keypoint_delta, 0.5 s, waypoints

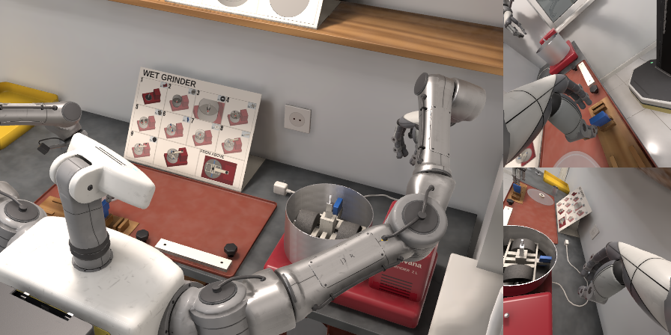R 383 878 1252, 0 100 0, -51 0 86, 20, tips 16 33 134, 26 69 135, 7 69 135, -11 43 72. L -405 1081 1356, -1 100 0, -92 -1 39, 44, tips 14 -21 134, 25 -80 135, 6 -81 135, -11 -44 72. Base. Camera 1197, 0 59 81, 100 -1 0

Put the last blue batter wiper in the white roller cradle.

R500500500t501500500i500501500m500500500r500500500 L502503499505500499497500502t500498500i500501500m500501500r500500500
